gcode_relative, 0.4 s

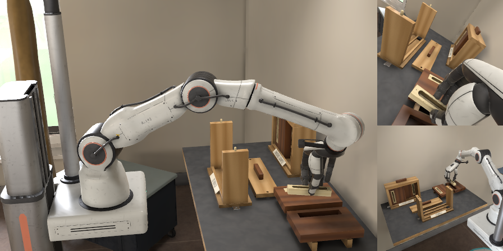R 713 -35 147, -9 5 -100, 7 100 4, 21, tips 21 45 176, 30 88 178, 5 87 178, -18 85 172, -39 86 155. Base. Camera 198 -1357 880, 9 93 -35, 99 -11 -3

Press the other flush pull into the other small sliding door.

G91 G1 X20.2 Y-24.4 Z-28.9 A7.0 B-8.2 C4.8 S5.6
